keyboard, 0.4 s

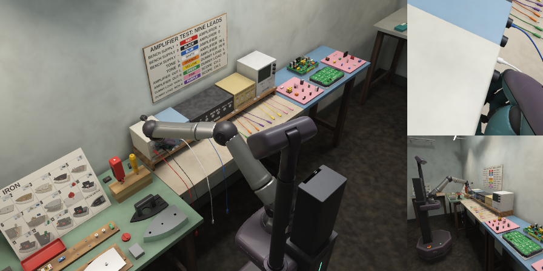R -278 1207 1316, -33 94 9, 76 20 62, 0, tips 16 37 106, 18 56 109, 6 45 63, -10 43 56, -22 42 51. Base. Camera 2113, -4 65 76, 100 6 0

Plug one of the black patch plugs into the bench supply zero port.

> d3 s1 thumb -3 -9 6 index -3 9 8
